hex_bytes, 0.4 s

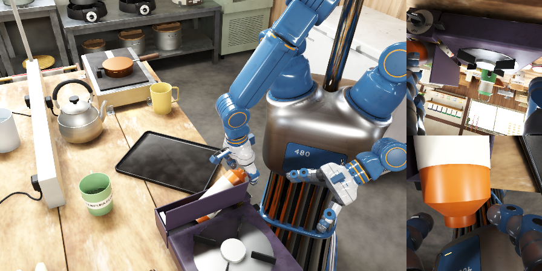R 118 674 724, 19 97 14, -48 -3 88, 72, tips 0 -56 116, 16 23 115, -15 53 117. L 272 648 576, -81 57 -14, 36 28 -89, 115, tips 0 72 115, 15 -71 117, -15 -71 117. Camera 819, 1 61 79, 100 -1 0

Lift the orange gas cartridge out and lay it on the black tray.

8E97B07FBA457037285028008478017F588A80B8007BC801800800800800800800000800800800800800800800800800
